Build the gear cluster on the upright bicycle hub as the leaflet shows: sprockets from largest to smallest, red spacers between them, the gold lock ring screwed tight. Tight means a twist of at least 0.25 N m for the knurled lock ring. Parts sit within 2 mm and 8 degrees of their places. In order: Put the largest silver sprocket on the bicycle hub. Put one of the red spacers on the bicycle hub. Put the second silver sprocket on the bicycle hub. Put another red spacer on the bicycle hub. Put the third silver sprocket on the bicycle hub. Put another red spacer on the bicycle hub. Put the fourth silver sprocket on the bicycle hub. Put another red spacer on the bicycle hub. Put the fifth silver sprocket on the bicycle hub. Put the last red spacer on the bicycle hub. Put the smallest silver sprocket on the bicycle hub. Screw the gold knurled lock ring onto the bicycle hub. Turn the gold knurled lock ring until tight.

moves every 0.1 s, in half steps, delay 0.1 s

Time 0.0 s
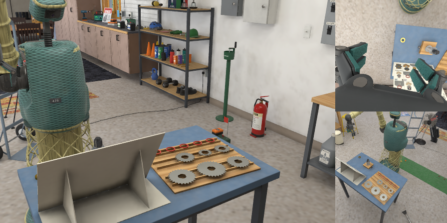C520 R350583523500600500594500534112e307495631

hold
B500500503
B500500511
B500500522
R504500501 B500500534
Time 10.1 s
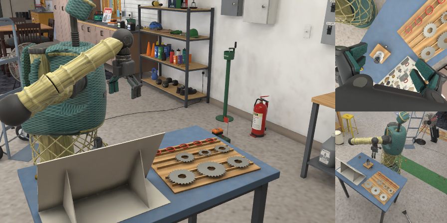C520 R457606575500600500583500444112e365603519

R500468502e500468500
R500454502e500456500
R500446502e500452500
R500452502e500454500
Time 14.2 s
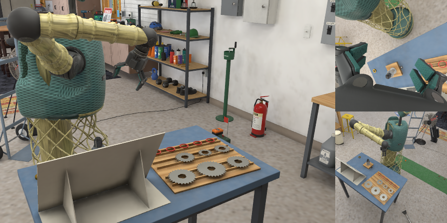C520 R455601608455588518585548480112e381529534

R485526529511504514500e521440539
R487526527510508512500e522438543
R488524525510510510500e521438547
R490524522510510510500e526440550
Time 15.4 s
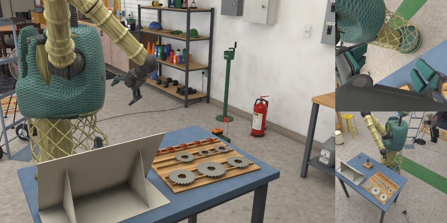C520 R449619619447572544567568469112e399490569

R503520485493520495500e523458569
R505518481491520494500e523460571
R506518477488520492500e521464571
R505516471486518492500e521468571
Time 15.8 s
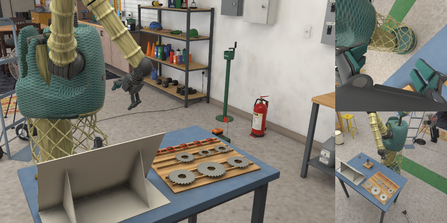C520 R450623616457576548563564456112e405481584

R504512467486518490500e522470573
R506510464484518491500e519472572
R505508462482516491500e519476570
R505504460482514489500e519480570
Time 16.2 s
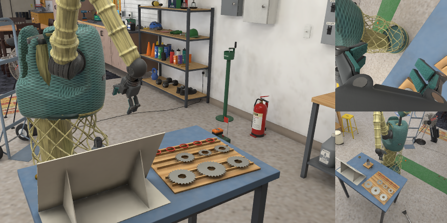C520 R451627608469583546559555441112e409475599

R504500458482514489500e517480568
R504498457480514492500e516484566
R504496457480512492500e516488564
R502492457480510490500e514488563
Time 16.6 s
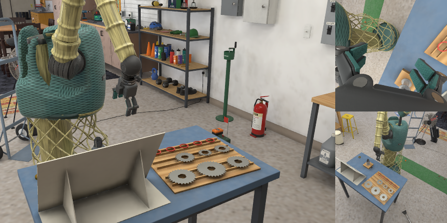C520 R452627599480591536555541427112e413471613

R502490457480510490500e513490561
R501488459480510492500e515494556
R499488460482508493500e512496553
R499486462482508493500e511496549
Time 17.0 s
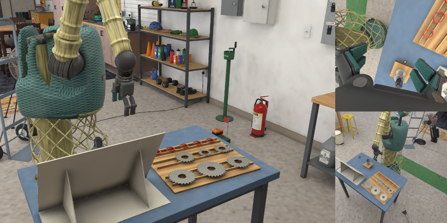C520 R452625589489597524551526418112e416469626

R499484464482508493500e511496547
R498484468485506495500e510498543
R499484472485504495500e509500539
R499486474487504496500e507500535
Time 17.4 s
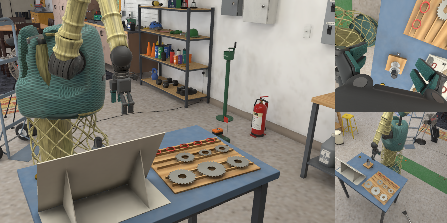C520 R452622581495599512547513413112e418468635

R498486476489504496500e506500529
R499488482489504496500e505500526
R499488484491502498500e504498522
R498490488494502499500e503500516
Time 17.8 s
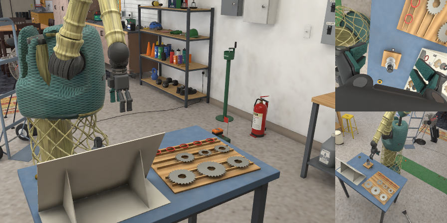C520 R452619575499600504545504411112e419468642

R499494492496502499500e502500512
R499496496
hold
hold
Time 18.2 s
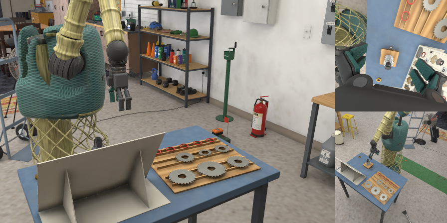C520 R451618573500600501544501410112e419468644

R500500500
hold
R500500502
R501498504
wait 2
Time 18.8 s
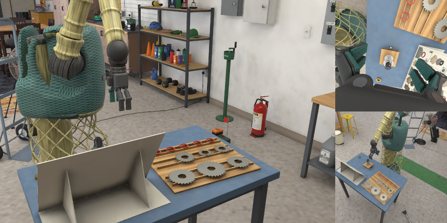C520 R452618573500600501544501410112e420468644

hold
R484502489
R467504476
R448516461
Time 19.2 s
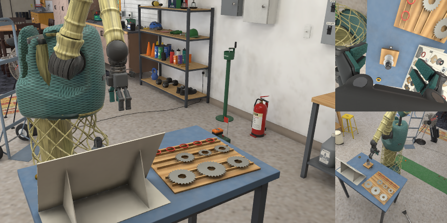C520 R450618572500600500544501410112e419468643

R436532449498500500500
R428546442
R429552444
R441550454
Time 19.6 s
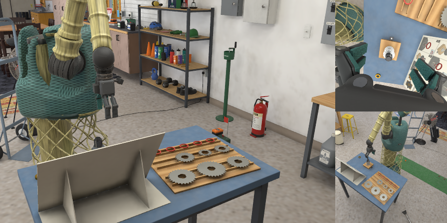C520 R437624562500600500544500410112e415468628

R457542467
R474530482
R488518492
R496510499498500500500
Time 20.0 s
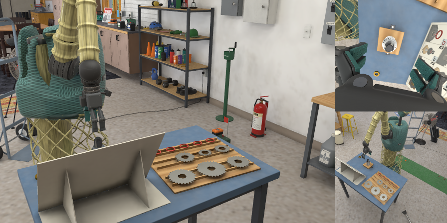C520 R427634554500600500544500410112e413471612

R500504500
R500502500
hold
hold
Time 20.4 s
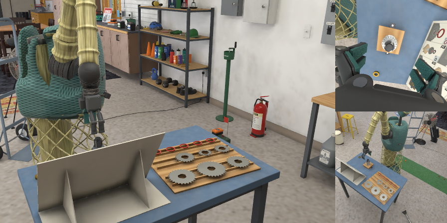C520 R427635554500600500544500410112e413472610

hold
hold
hold
R500498502
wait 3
R508478500
R522460500
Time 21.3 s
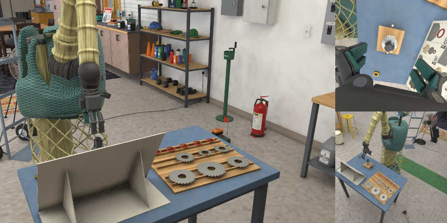C520 R427635554500600500544500410112e413472611

R555460498
R588476494e547510532
R614498487498500502500e568524516
R623516485
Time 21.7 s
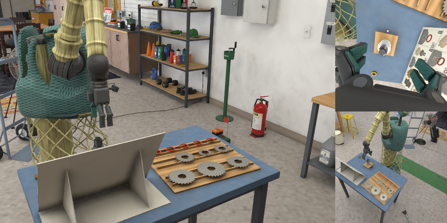C520 R438628553500600499544499410112e419472620

R624526487
R622534487500500500500
R622540487498500502500
R622544487
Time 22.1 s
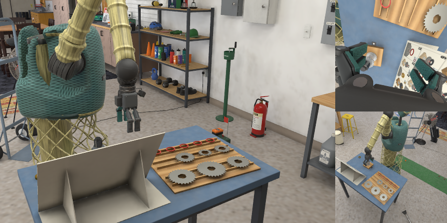C520 R465633550498600499544500410112e438481620

R622548487498500500500
R618550488
R618554488498500500500
R615556487
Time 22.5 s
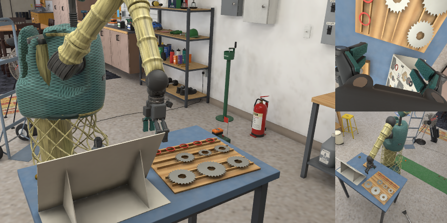C520 R492643547495600498544500410112e458496620

R615560487
R612560487498500498500
R608564488
R602566489498500500500
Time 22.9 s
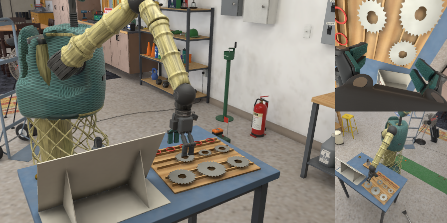C520 R517656544494600497544500410112e475515619

R584562490
R562552493
R536536495
R516522497
